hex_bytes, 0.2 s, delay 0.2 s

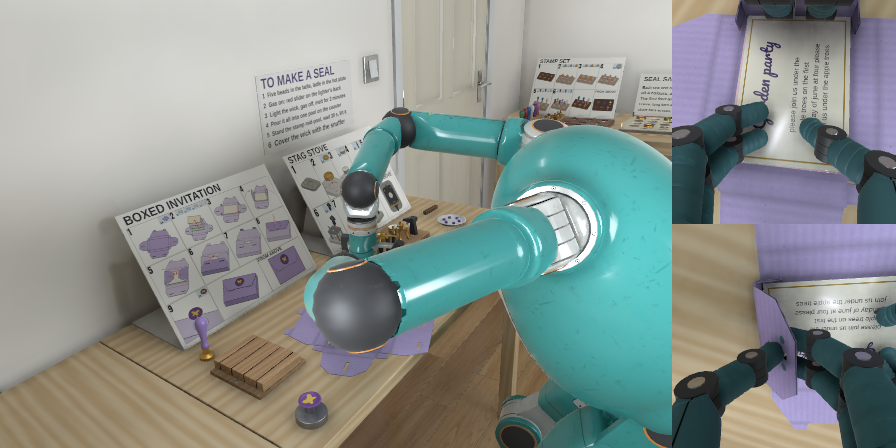R 28 547 967, 2 100 7, -28 7 -96, 0, tips 0 -8 144, 12 5 146, -12 5 146. L -4 580 879, 4 82 57, 97 11 -23, 23, tips 0 21 145, 12 -20 146, -12 -20 147. Base. Camera 607, -3 37 93, 100 7 0

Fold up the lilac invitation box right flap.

7F97C17DA800800800FFF80078B8288008728348008738348078027F8800800800CC7800800800800800800800800800800800800
